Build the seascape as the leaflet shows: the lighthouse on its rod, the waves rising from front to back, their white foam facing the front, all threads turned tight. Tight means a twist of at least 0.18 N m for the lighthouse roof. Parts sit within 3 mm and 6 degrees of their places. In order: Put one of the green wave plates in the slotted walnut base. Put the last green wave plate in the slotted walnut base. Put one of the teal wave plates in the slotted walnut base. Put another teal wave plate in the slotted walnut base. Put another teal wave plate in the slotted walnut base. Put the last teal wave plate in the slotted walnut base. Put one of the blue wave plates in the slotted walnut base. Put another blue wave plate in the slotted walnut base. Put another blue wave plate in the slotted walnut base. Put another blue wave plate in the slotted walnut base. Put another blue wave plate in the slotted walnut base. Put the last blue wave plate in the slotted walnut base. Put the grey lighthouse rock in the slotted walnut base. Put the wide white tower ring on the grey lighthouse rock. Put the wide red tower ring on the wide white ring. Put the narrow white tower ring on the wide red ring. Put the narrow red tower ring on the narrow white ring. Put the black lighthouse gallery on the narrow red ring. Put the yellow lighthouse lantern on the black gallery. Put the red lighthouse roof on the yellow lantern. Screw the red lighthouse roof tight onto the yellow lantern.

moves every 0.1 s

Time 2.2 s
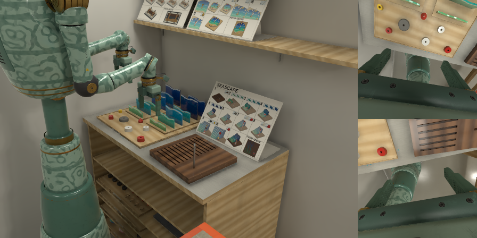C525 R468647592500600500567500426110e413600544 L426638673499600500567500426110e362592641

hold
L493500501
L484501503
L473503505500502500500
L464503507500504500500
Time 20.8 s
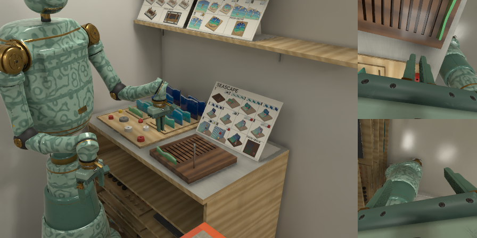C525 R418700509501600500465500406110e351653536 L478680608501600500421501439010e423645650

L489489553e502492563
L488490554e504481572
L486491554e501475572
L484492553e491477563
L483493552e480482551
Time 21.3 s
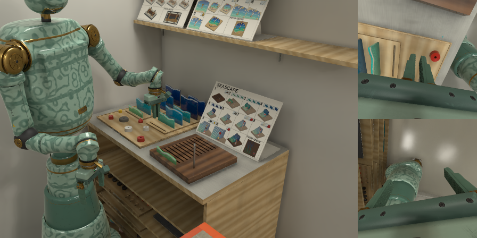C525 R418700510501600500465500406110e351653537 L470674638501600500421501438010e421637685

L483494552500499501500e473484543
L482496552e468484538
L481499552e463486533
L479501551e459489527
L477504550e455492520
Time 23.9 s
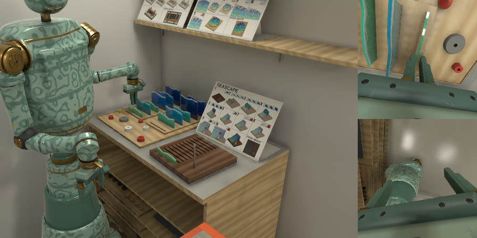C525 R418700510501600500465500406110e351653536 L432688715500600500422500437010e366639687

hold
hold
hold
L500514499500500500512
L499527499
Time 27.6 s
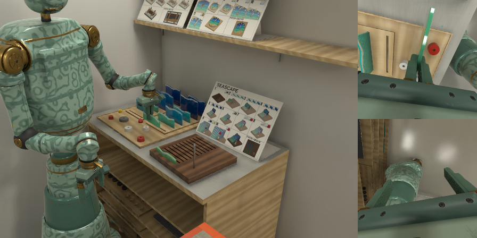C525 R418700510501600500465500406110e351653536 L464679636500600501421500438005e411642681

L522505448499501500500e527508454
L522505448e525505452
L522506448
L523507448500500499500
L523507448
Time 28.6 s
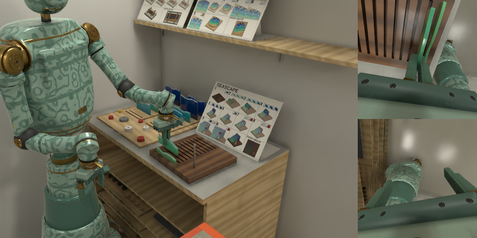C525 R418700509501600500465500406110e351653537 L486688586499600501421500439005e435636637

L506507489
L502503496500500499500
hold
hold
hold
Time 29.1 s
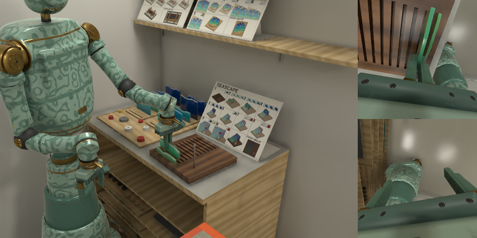C525 R418700510501600500465500406110e351653537 L487690583500600500421500439005e437635634

L500502500498500499500
L500504500497500498500
L500505500497500498500
L500505500498500498500
L500505500
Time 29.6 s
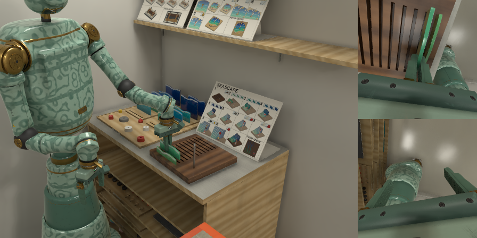C525 R418700510501600500465500406110e351653537 L488693583503600497421501439005e436636636

L500505500
L500504500499500500500
L499504501
L499505502
L498505502
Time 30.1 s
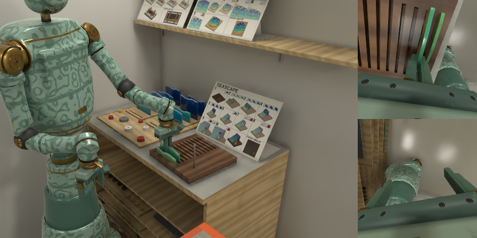C525 R418700510501600500465500406110e351653537 L488695584503600496421500439005e435637637

L499504501501500500500
L499505501
L500505501502500502500
L500504500503500502500
L500503500503500502500
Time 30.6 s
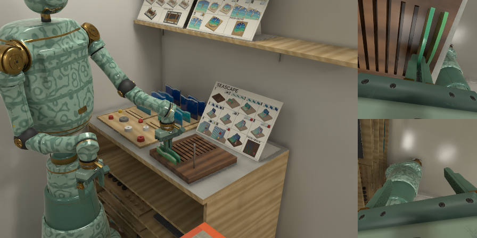C525 R418700509501600500465500406110e351653537 L488698584501600499421501439005e436636635

hold
L500500500
hold
hold
L500500500500500501510
L500500500500500500504
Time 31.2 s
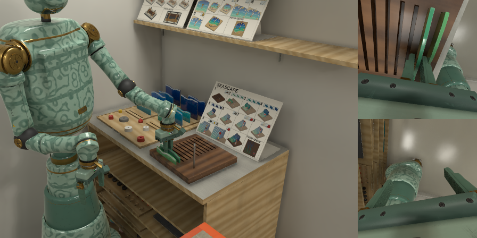C525 R418700510501600500465500406110e351653537 L488698584500600500421500439015e437635634

hold
hold
hold
hold
L499482500
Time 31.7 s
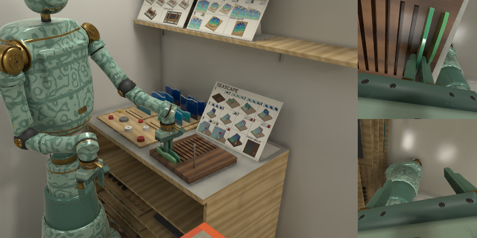C525 R418700509501600500465500406110e351653537 L488698584501600500421500439009e436635634

L499465501
L499464507
L497472515
L494477526501500501500
L492480536
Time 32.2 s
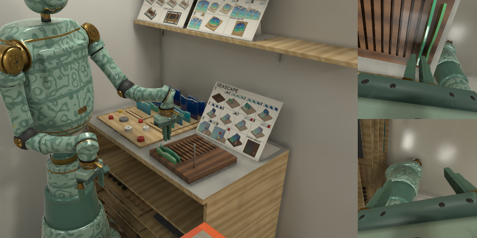C525 R418700509501600500465500406110e351653537 L486682591501600500421500439009e435638639

L491483545
L490485551
L489488554e491504547
L489490554500499500500e499493561
L490490554500499501500e501485567
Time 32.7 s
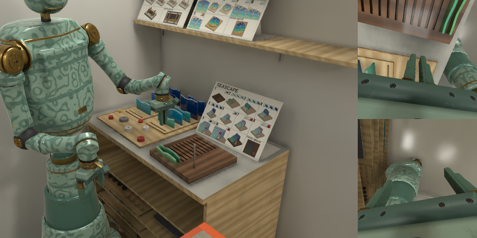C525 R418700509501600500465500406110e351653536 L481675615501600500421501439009e429640662

L490490554e500479565
L489491554
L489493554
L489497554
L489502554e472491536
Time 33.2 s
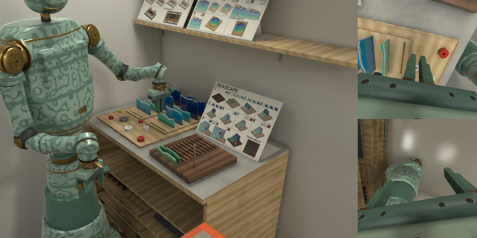C525 R418700510501600500465500406110e351653536 L475671646501600500421500439009e423631691

L489505554e468493530
L488506554501499500500e467493527
L488505554e467492523
L487506553e467494518
L488506553500499501500e468495514
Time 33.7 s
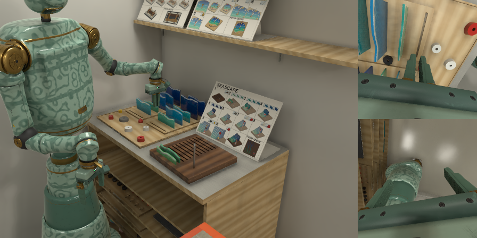C525 R418700510501600500465500406110e351653536 L468674675500600500422500438009e405628704

R500500500 L487507553e470498509
L487507553e471499506
L487508553e474500503
L488508553e478500501
L488509553501499500500e482500500
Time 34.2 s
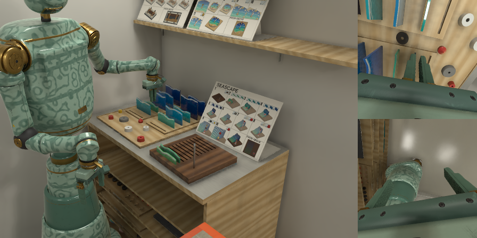C525 R418700510501600500465500406110e351653536 L462678703500600499422500437009e391627707

L487509552e486501500
L487510552e490501500
L488511549e495500500
L490512543e499500499
L492513533
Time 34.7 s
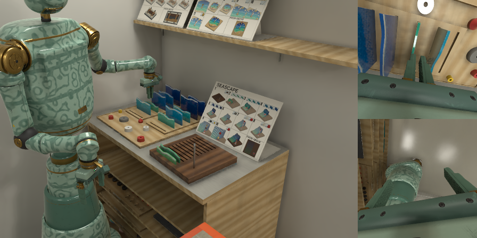C525 R418700510501600500465500406110e351653536 L455683729500600500422500437009e386627708

L494512523
L497508512
hold
hold
hold
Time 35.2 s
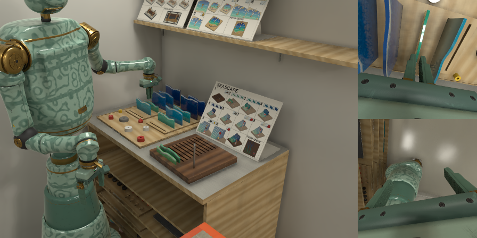C525 R418700510501600500465500406110e351653536 L454686733500600500422500437009e387627707

hold
L500513499500500500513
L501526499
L501530499
L500525499
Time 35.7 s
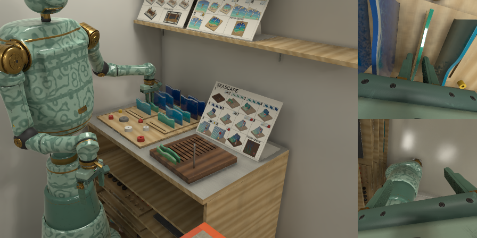C525 R418700510501600500465500406110e351653536 L455696733500600500422500437022e389630705

L499514499
hold
hold
hold
hold
L500500500500500500478
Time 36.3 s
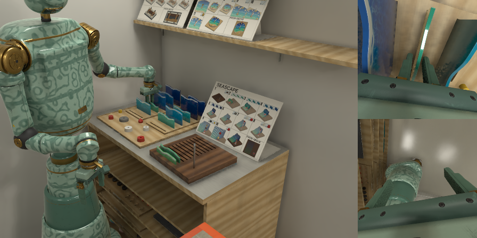C525 R418700510501600500465500406110e351653536 L455698733500600500422500437022e389631704

hold
hold
hold
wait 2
L500493501
L500485500
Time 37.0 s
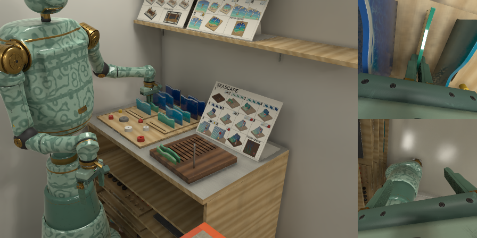C525 R418700510501600500465500406110e351653536 L455698733500600500422500437005e389630704

L502475494
L504468487e495496505
L508466476
L512468466
L514472458
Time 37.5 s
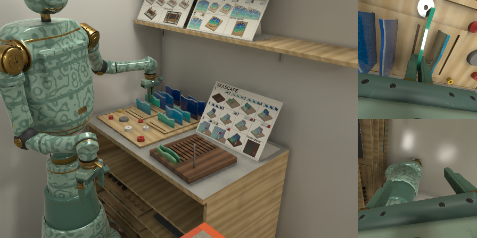C525 R418700510501600500465500406110e351653537 L458682724500600501422501437005e388628707

L515476453
L516479450
L517482449499501500500e520493504
L517484449e524494502
L516485448e528493502
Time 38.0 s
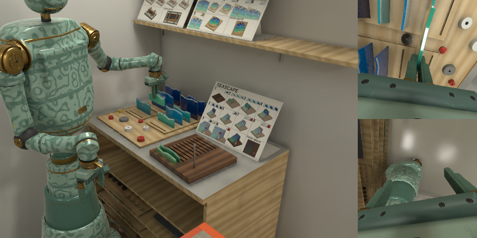C525 R418700510501600500465500406110e351653536 L467672698500600501422501438005e396624710

L515488447e531493500
L514490446e533494497
L513492445e535497492
L512496445e534502485
L511500445499501500500e533508478
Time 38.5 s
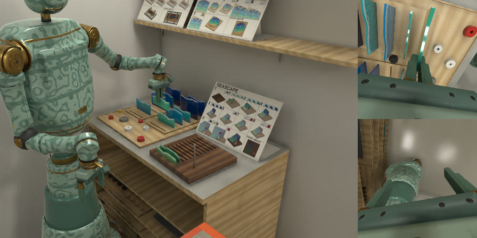C525 R418700510501600500465500406110e351653536 L474668670500600501422500438005e413622707

L511503445e531513472
L511506444e529516466
L511507444e526517462
L510508445e523517458
L510509446e520516456
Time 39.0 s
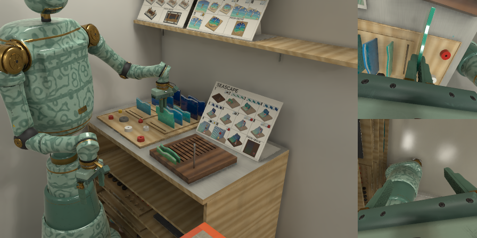C525 R418700510501600500465500406110e351653536 L480671641499600500421500438005e428629689

L511510446500501499500e518514454
L511511446e516512452
L511511446e514509451
L511511446e512506450
L511512447
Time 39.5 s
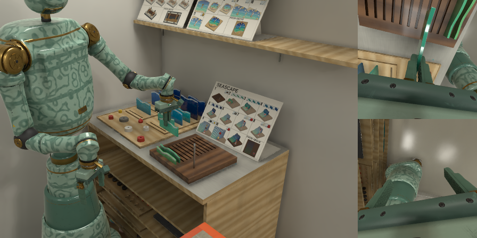C525 R418700510501600500465500406110e351653536 L486677613499600501421500439005e437635664

L511514448
L510515452
L509515457499501499500
L507515467
L505514478
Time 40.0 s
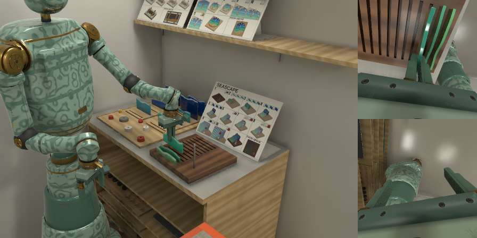C525 R418700509501600500465500406110e351653536 L491685591499600500421500439005e442632641

L502509489
hold
L500500500
hold
L500500500
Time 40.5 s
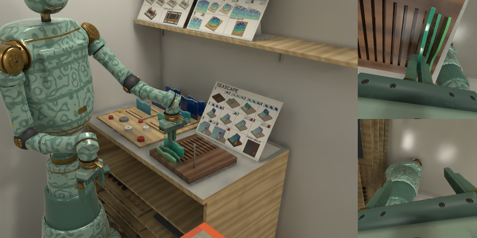C525 R418700510501600500465500406110e351653536 L492688587500600500421500439005e442631639

L500502500499500499500
L500504500498500498500
L500505500497500498500
L500505500
L500505500498500499500
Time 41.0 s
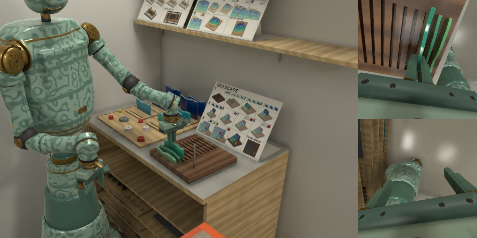C525 R418700510501600500465500406110e351653536 L492690587502600497421500439005e441632640

L500505500
L500505500
L499504500
L498504501
L498505502
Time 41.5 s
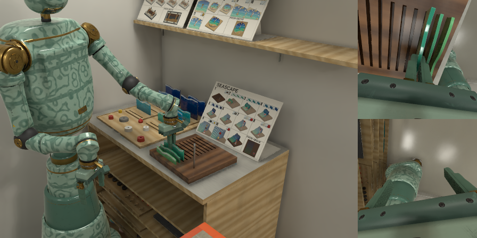C525 R418700510501600500465500406110e351653536 L492693587503600496421500439005e440633641

L499505502501500500500
L500505500
L500504500502500501500
L500503499503500502500
L500503499
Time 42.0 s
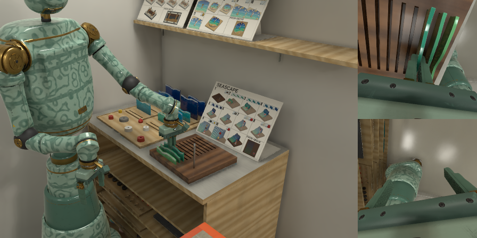C525 R418700510501600500465500406110e351653536 L492696587501600499421500439005e441632638

L500502499501500501500
hold
L500501500500500500500
hold
hold
L500500500
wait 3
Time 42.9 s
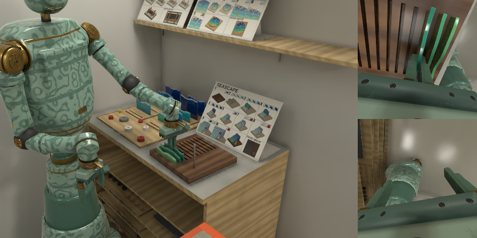C525 R418700510501600500465500406110e351653536 L492696587500600500421500439005e441631637

L500500500500500500510
L500500500500500500504
hold
hold
hold
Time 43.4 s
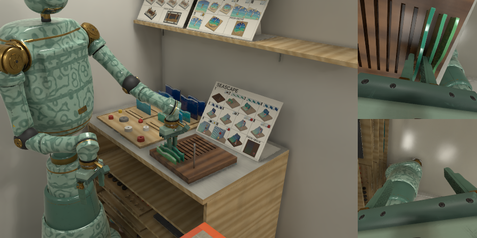C525 R418700510501600500465500406110e351653536 L492696587500600500421500439013e441631637

hold
hold
hold
hold
hold
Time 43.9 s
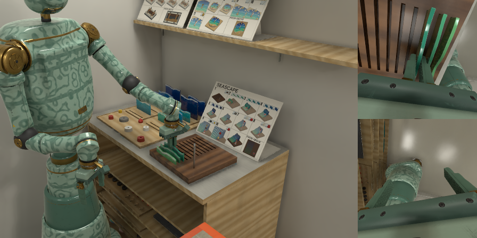C525 R418700510501600500465500406110e351653536 L492696587500600500421500439009e441631637

L499483501
L499468502
L499465506
L498470513
L497474525
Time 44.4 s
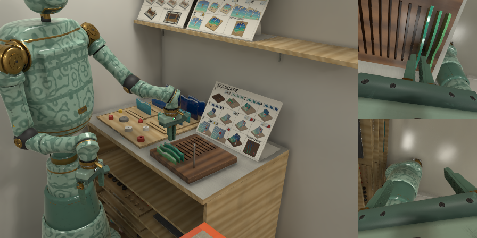C525 R418700509501600500465500406110e351653536 L492682590501600500421500439009e442632641

L496476536
L494480546500499501500
L493484551
L492491552
L492497552
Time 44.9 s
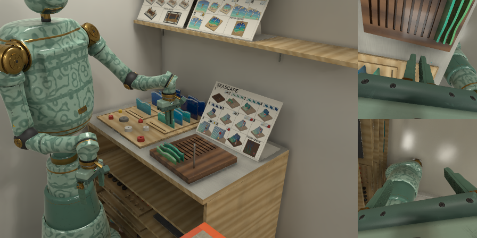C525 R418700510501600500465500406110e351653536 L488674615501600499421500438009e438634662

L492501554
L492504555501499501500e481499542
L492505554e479498538
L493505554e478496537
L493505554e478493536
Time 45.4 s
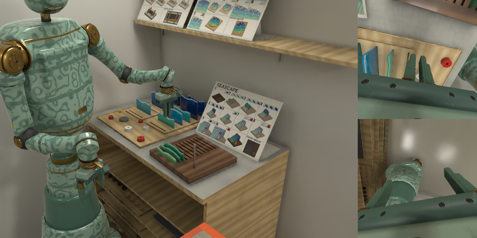C525 R418700510501600500465500406110e351653536 L484675641500600500422500438009e428633684

L493506554500499500500e477492534
L494507554e476492530
L494508552e477493526
L494509548e479494521
L494511543e481495515
